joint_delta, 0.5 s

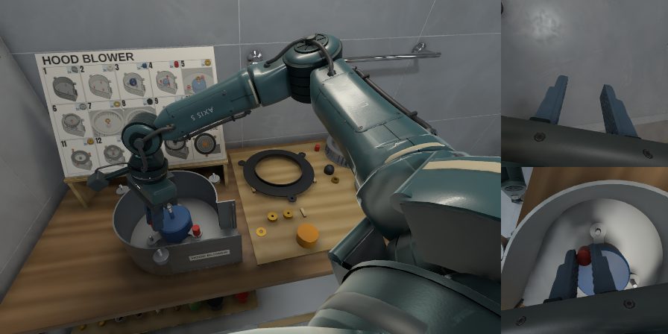R joints 102 31 -115 97 -73 62 141, 464 -85 902, -4 21 -98, 99 14 -1, 16. L joints -11 31 -89 30 -67 16 -150, -144 375 396, -42 -10 -90, -75 59 29, 41. Torso joints 375. Base. Head -40 40. Camera 95 -54 1313, 59 -49 -64, -64 -77 0

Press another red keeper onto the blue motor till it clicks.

R477449498446489472573491 B500500500
